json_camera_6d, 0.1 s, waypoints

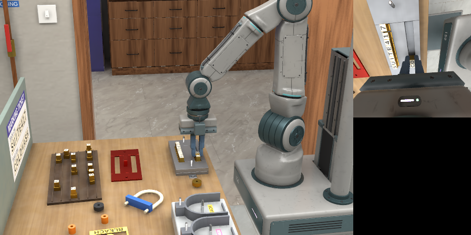R 64 108 1537, 0 92 39, 99 -4 11, 12. Base. Camera 737, 0 -92 -39
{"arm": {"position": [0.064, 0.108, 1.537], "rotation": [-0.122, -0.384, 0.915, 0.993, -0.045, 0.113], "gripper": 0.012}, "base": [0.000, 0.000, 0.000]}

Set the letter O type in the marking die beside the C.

{"arm": {"position": [0.064, 0.112, 1.537], "rotation": [-0.127, -0.383, 0.915, 0.992, -0.050, 0.117], "gripper": 0.000}, "base": [0.000, 0.000, 0.000]}
